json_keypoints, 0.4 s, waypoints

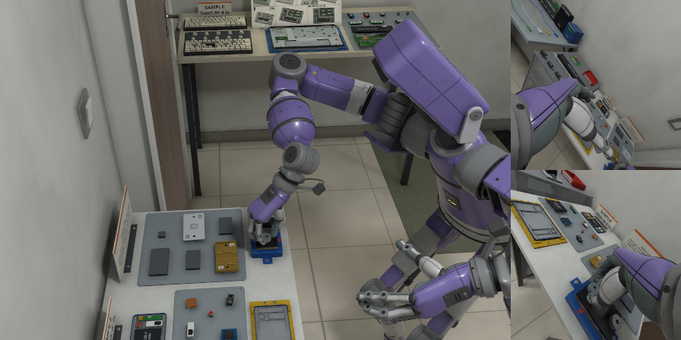R 510 -173 53, 0 0 -100, 100 -3 0, 19, tips 15 28 125, 24 62 126, 7 63 126, -10 40 66. L 547 233 342, 18 -93 -31, -91 -28 31, 96, tips 15 12 123, 21 -106 124, 4 -106 125, -13 -107 122. Base. Camera 1032 613 1029, -41 -66 -63, -84 53 -1
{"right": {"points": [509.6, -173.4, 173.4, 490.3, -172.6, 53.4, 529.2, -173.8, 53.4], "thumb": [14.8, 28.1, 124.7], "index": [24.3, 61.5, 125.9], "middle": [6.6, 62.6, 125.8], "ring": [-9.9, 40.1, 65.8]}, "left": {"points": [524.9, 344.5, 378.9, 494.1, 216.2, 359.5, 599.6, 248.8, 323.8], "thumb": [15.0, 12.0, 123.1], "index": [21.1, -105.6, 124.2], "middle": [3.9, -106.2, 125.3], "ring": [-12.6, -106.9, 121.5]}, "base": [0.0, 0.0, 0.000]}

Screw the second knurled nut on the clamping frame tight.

{"right": {"points": [510.8, -172.9, 173.2, 503.4, -165.5, 53.2, 517.4, -180.3, 53.1], "thumb": [17.4, 51.6, 117.3], "index": [22.2, 51.6, 122.3], "middle": [5.5, 52.3, 120.7], "ring": [-9.9, 40.2, 61.0]}, "left": {"points": [524.8, 344.6, 378.9, 494.0, 216.4, 359.5, 599.5, 249.0, 323.8]}, "base": [0.1, -0.1, 0.000]}
